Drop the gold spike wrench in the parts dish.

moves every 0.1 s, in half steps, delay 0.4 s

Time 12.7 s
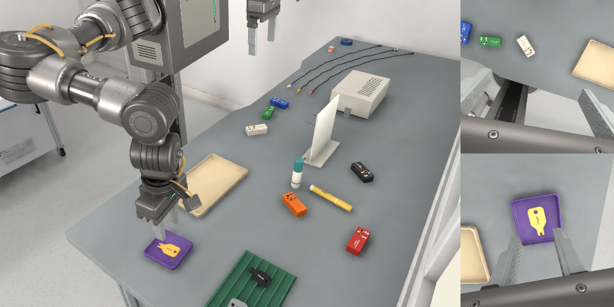C538 R463643367497600502456500410039e411559384 L520587479500600500450500413110e538498539

Re504496500
hold
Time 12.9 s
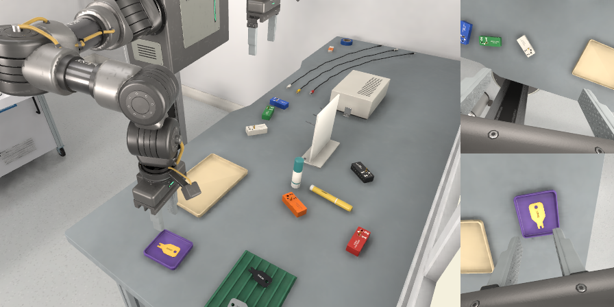C538 R463636367496600502456500410039e410556384 L520587479500600500450500413110e538498539

hold
hold
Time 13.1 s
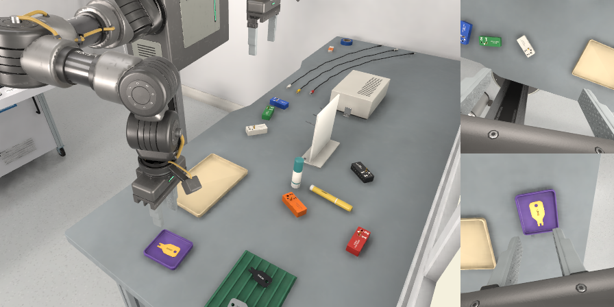C538 R463634367496600502456500410039e411553385 L520587479500600500450500413110e538498539

hold
hold
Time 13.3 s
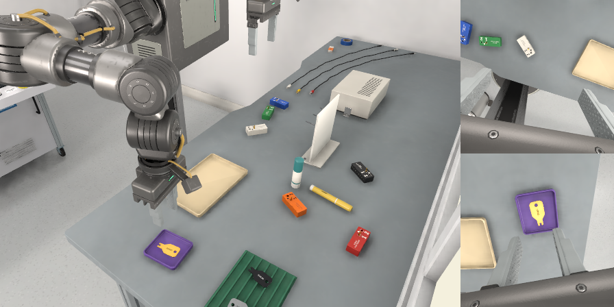C538 R463634367496600502456500410039e411552385 L520587479500600500450500413110e538498539

hold
hold
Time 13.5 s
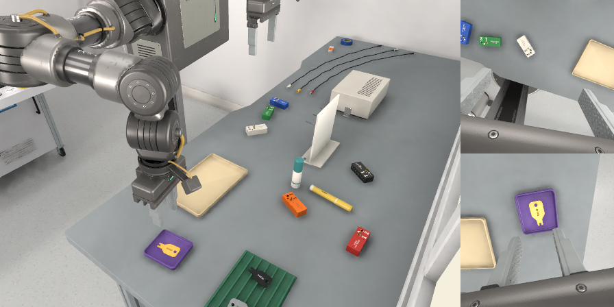C538 R463634367496600502456500410039e411552385 L520587479500600500450500413110e538498539

hold
hold
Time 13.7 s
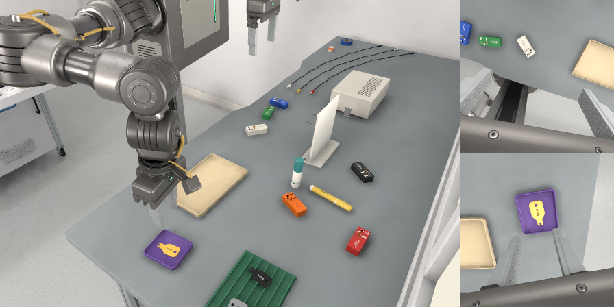C538 R463634367496600502456500410039e411552385 L520587479500600500450500413110e538498539

hold
hold
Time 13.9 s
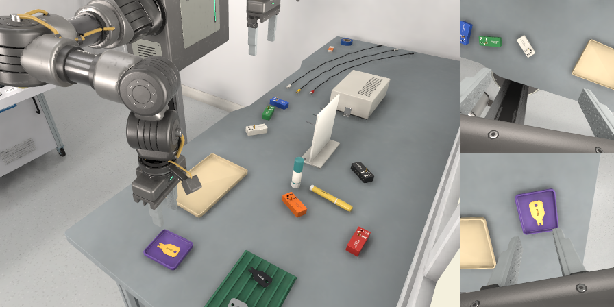C538 R463634367496600502456500410039e411552385 L520587479500600500450500413110e538498539

hold
hold
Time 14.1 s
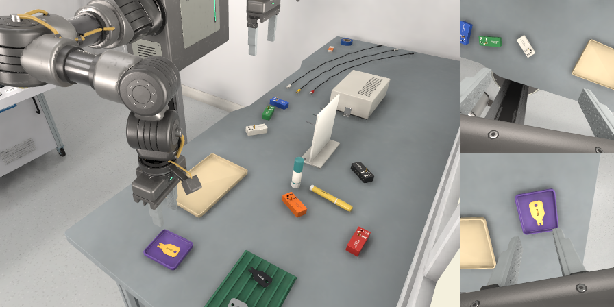C538 R463634367496600502456500410039e411552385 L520587479500600500450500413110e538498539

done
